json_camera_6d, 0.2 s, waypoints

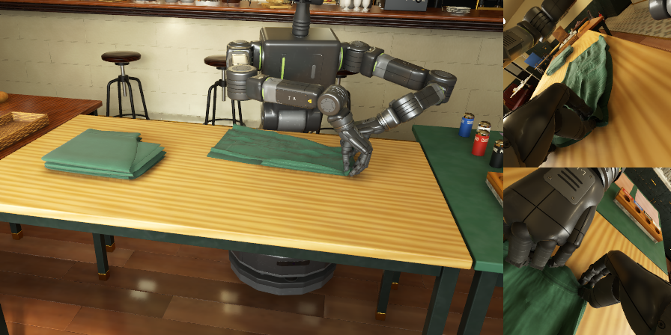R 294 4 1296, -17 88 44, 97 23 -9, 1, tips 16 35 125, 23 52 126, 4 51 126, -12 47 122, -28 49 109. L 312 -49 1404, -27 86 44, 95 32 -4, 0, tips 15 -37 125, 22 -49 125, 5 -50 125, -13 -47 122, -28 -49 109. Base. Camera 1339, 2 -91 -42
{"right": {"position": [0.294, 0.004, 1.296], "rotation": [0.175, -0.413, 0.894, 0.971, 0.225, -0.086], "gripper": 0.001, "thumb": [0.016, 0.035, 0.125], "index": [0.023, 0.052, 0.126], "middle": [0.004, 0.051, 0.126], "ring": [-0.012, 0.047, 0.122], "little": [-0.028, 0.049, 0.109]}, "left": {"position": [0.312, -0.049, 1.404], "rotation": [0.177, -0.402, 0.898, 0.946, 0.320, -0.044], "gripper": 0.000, "thumb": [0.015, -0.037, 0.125], "index": [0.022, -0.049, 0.125], "middle": [0.005, -0.050, 0.125], "ring": [-0.013, -0.047, 0.122], "little": [-0.028, -0.049, 0.109]}, "base": [0.000, 0.000, 0.000]}

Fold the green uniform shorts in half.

{"right": {"position": [0.293, 0.005, 1.296], "rotation": [0.175, -0.413, 0.894, 0.970, 0.226, -0.085], "gripper": 0.000, "thumb": [0.019, 0.067, 0.110], "index": [0.019, 0.035, 0.118], "middle": [0.005, 0.042, 0.121], "ring": [-0.012, 0.048, 0.122], "little": [-0.027, 0.049, 0.109]}, "left": {"position": [0.312, -0.047, 1.406], "rotation": [0.178, -0.405, 0.897, 0.947, 0.318, -0.044], "gripper": 0.000, "thumb": [0.019, -0.069, 0.110], "index": [0.018, -0.032, 0.117], "middle": [0.005, -0.043, 0.121], "ring": [-0.013, -0.047, 0.122], "little": [-0.028, -0.049, 0.109]}, "base": [0.000, 0.000, 0.000]}
